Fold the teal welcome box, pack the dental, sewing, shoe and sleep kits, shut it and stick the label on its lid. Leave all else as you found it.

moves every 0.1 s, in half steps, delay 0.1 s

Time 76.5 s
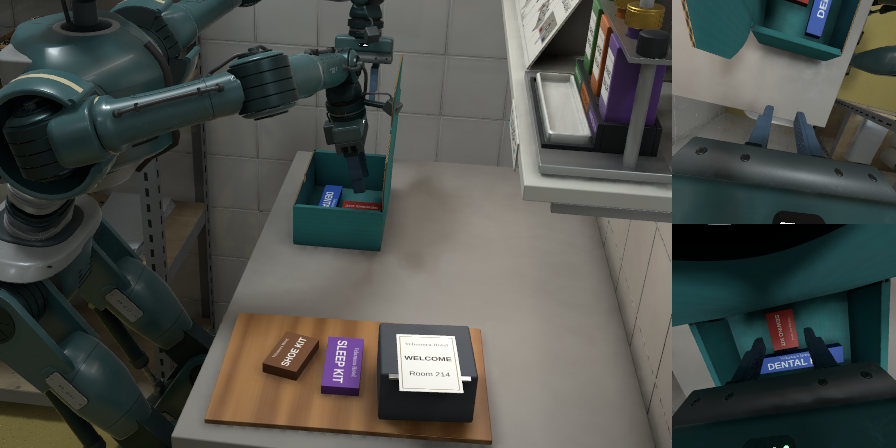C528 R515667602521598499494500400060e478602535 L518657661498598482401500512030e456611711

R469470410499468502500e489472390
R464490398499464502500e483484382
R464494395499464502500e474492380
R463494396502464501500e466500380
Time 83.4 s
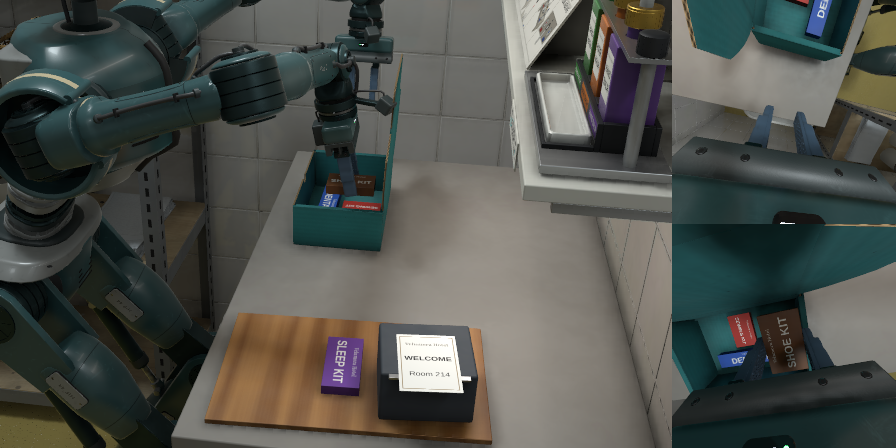C528 R513667589521598497488500401049e477600521 L518657661498598483401501512030e456610711

hold
hold
hold
hold
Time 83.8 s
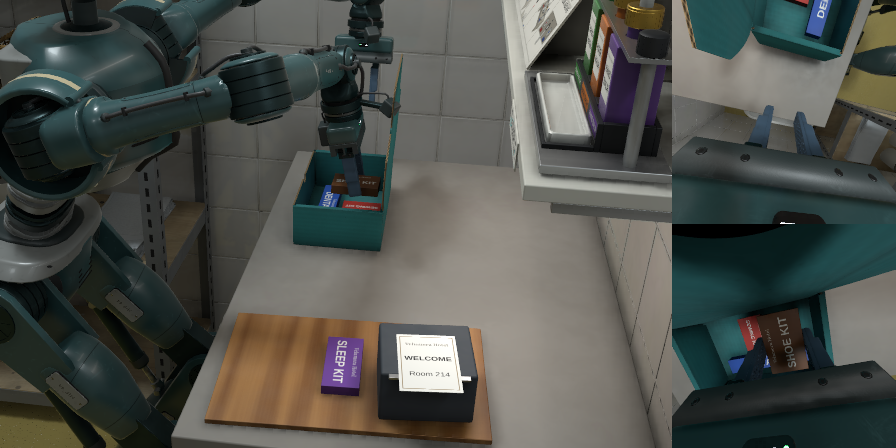C528 R514668591520598497487500401049e477601523 L518657661498598482401501512030e456610711

hold
R503532500
R504562501
R504580501
R504574498
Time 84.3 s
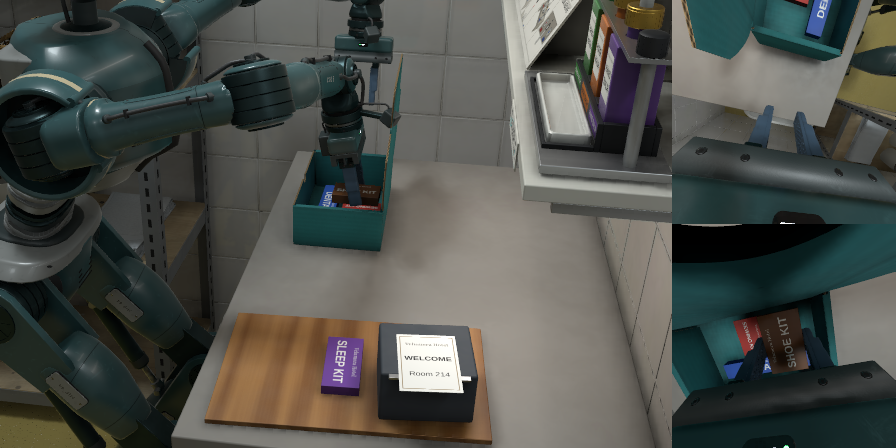C528 R515677591520598497487499401049e479606524 L518657661498598482401500512030e456610711

R501558498e506528505
R502540501e502512504
R502520501
R500506500500500500508
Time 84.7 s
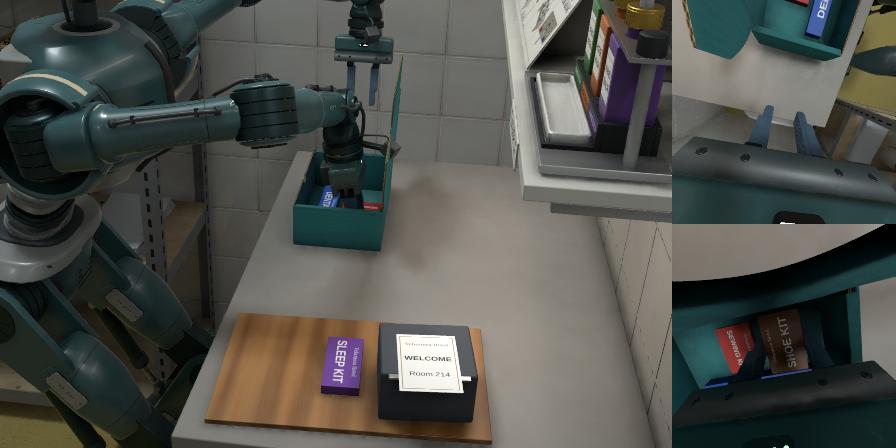C528 R515688591520598497487500401049e480611526 L518657661498598482401500512030e456610711

hold
hold
hold
hold
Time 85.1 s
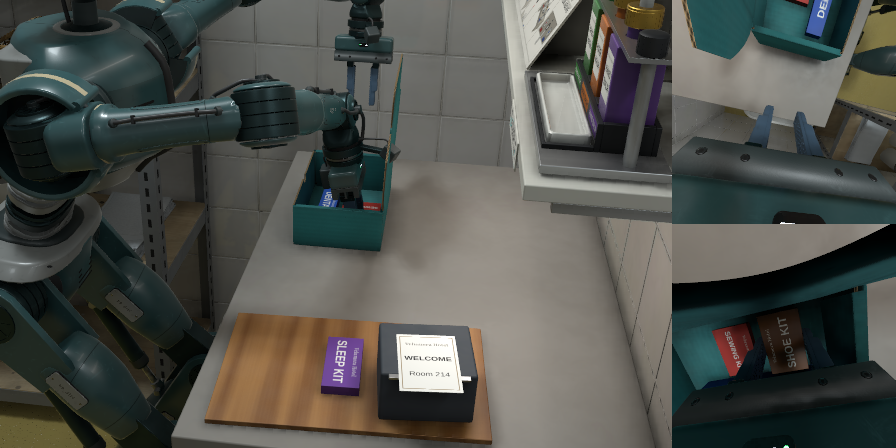C528 R515688591520598497487500401057e480611526 L518657661498598482401501512030e456610711

hold
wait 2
R500458500
R500416497
R498396487501496498500
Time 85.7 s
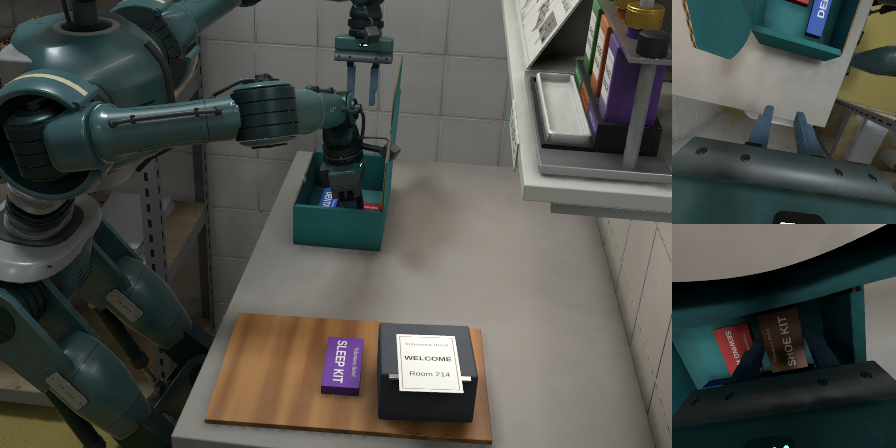C528 R515680591521598497487500401057e479607524 L518657661498598482401500512030e456610711

R491406474500488500504e482450460
R485436444500472500500e477462429
R476466418499456502500e472482401
R472484404499450502500e465498388
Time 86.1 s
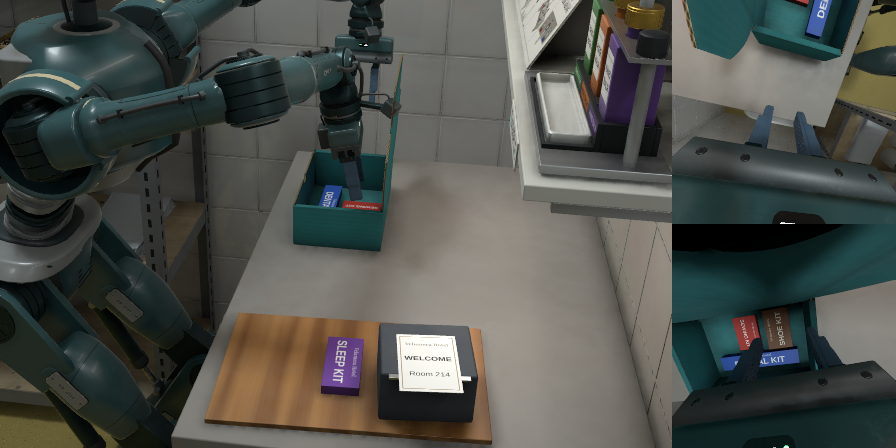C528 R513666583521598500501500400061e474599510 L518657661498598482401500512030e456611711

R470490403500448500500e458506387
R470492403502450501500e450512390
R472494401500450503500e443516398
R475494401499450502500e437520405
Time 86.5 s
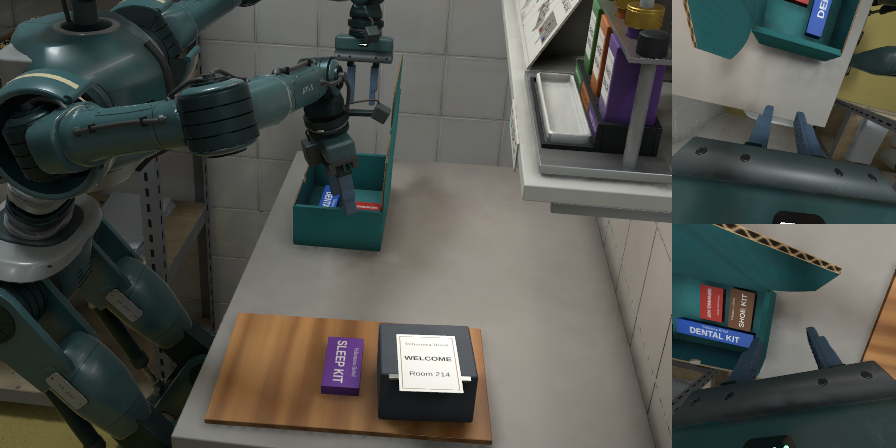C528 R506663559519598509542501409061e463601487 L518657661498598482401501512030e456611711

R479494399499450502500e433522413
R491498397499448502500
R501502398499448502500
R510504397500448500500
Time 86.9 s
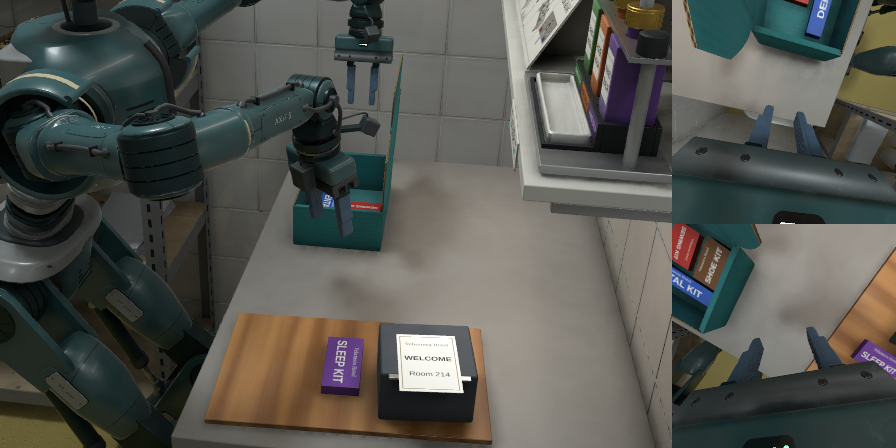C528 R503663538514598515572501431061e450607470 L518657661498598482401501512030e456610711

R514504398500450500500
R515506397498450499500e460520470
R514506398498448499500e464514477
R513506397497448500500e475516483
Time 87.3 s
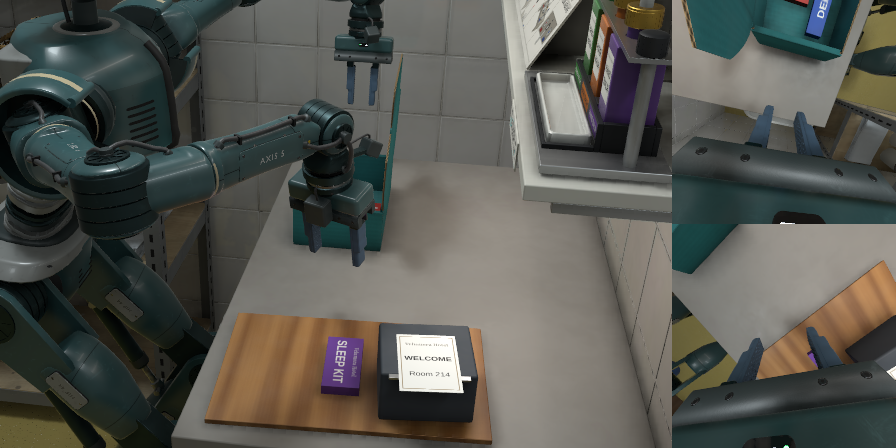C528 R506663516508598520592500462061e440612463 L518657661498598482401501512030e456610711

R514510401499450502500e485516490
R513534418500458500500e492518493
R507556440500470500500e492524493
R503544469498484499500e495514496
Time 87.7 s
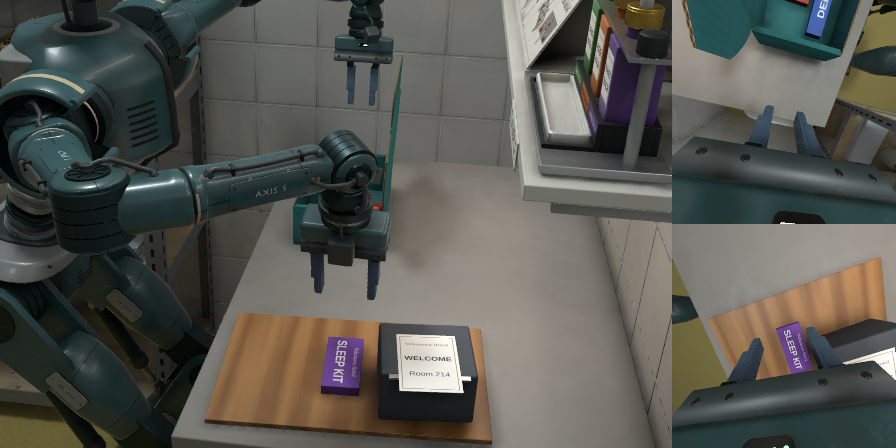C528 R509668500502598521599501488061e437616461 L518657661498598482401500512030e456611711

R501518490498494499500
hold
hold
R502534510
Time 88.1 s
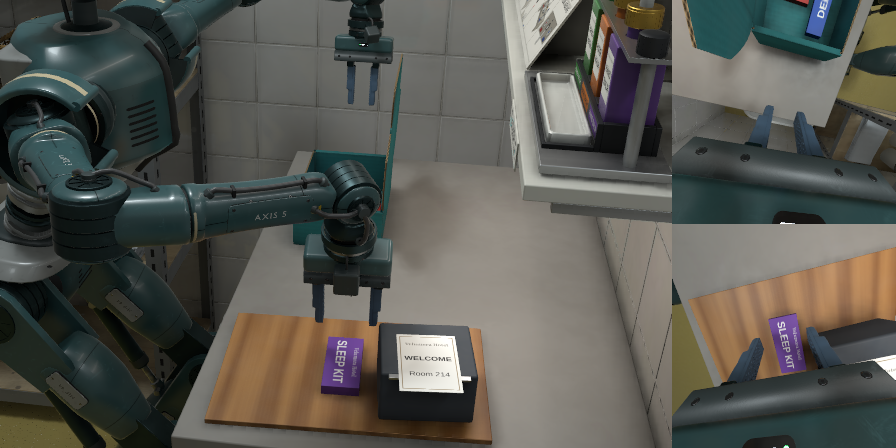C528 R509672498501598521600500493061e437617461 L518657661498598482401501512030e456610711

R501566517
R500576516
R500560506
R500534500 L500500500
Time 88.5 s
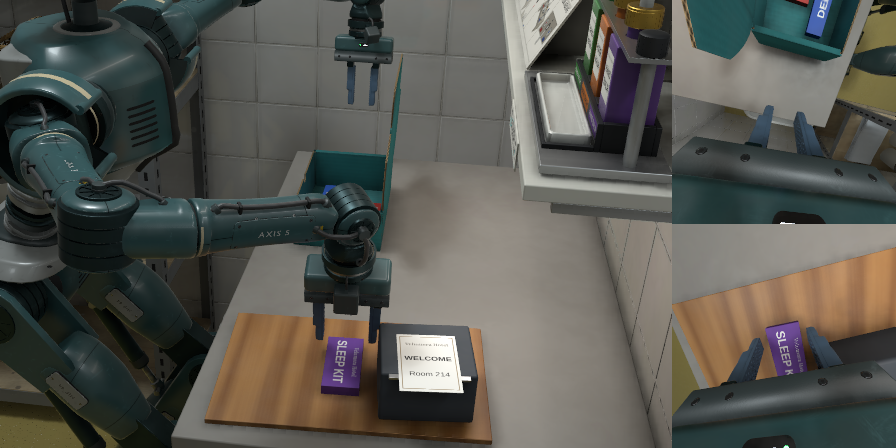C528 R509685500501598521600500493061e439621461 L518657661498598482401500512030e456610711

hold
R500500500
R500500500500500500497
hold
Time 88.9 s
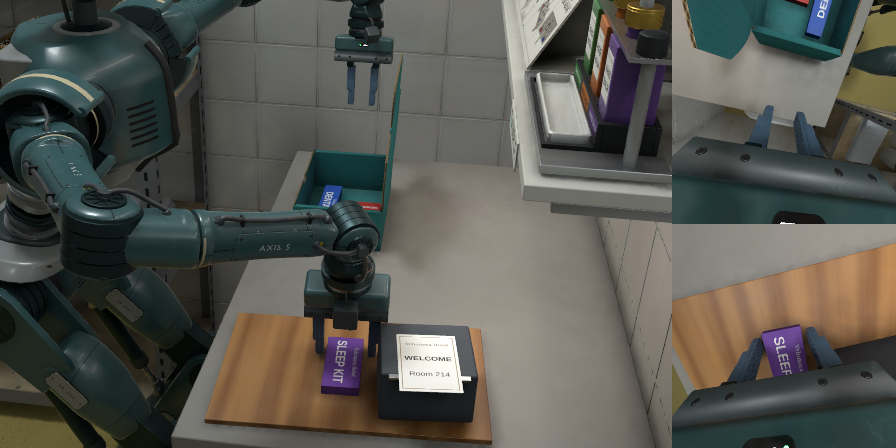C528 R509687500502598521600500493058e439622461 L518657661498598482401501512030e456610711

R500500500500500500497
hold
R500500500500500500497
hold
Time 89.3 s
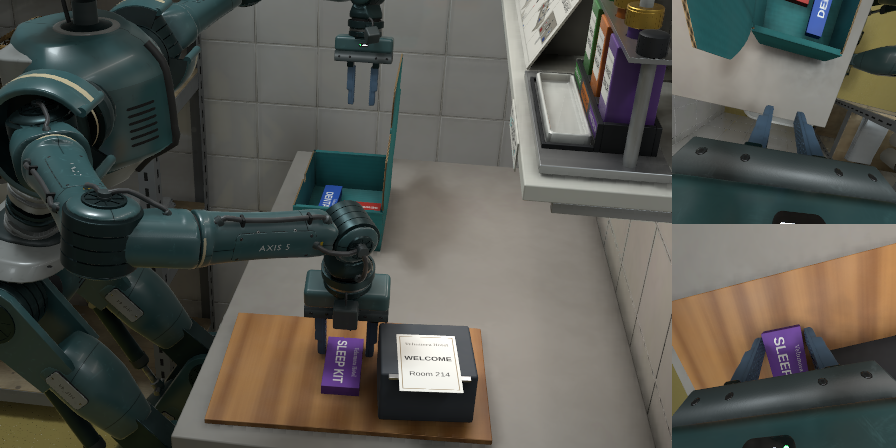C528 R509687500502598521600500493052e439622461 L518657661498598482401500512030e456610711

R500500500500500500497
hold
R499500502500500500497
hold
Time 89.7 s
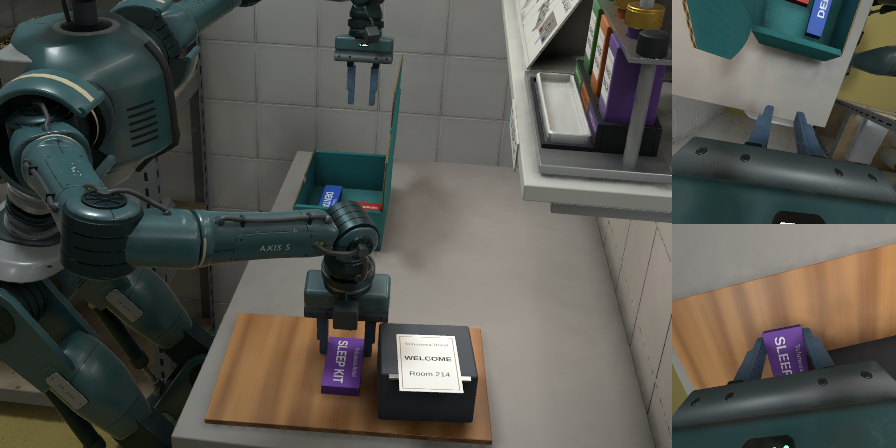C528 R509687500502598521600500493050e439622461 L518657661498598482401500512030e456610711

hold
hold
R500454500500506500500
R500410506500512500500e491466498
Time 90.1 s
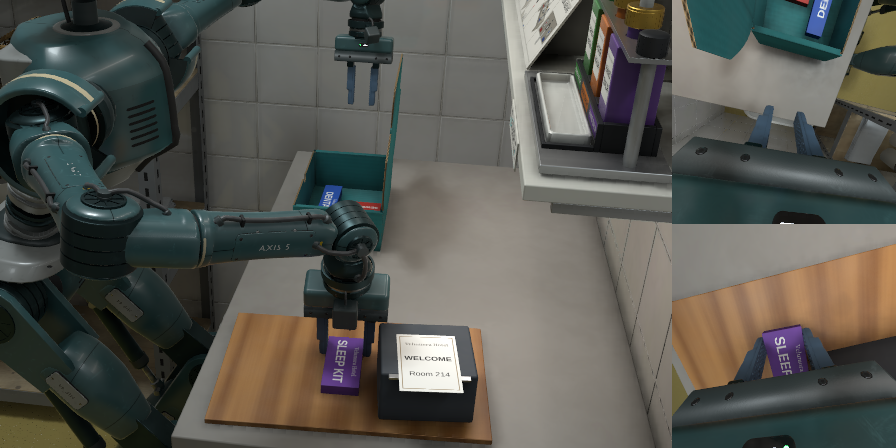C528 R509681500502598521600500490049e439621461 L518657661498598483401500512030e456610711

R497390519500530500500e489456498
R493402536500546500500
R489432565500554500500
R485464590500554500500
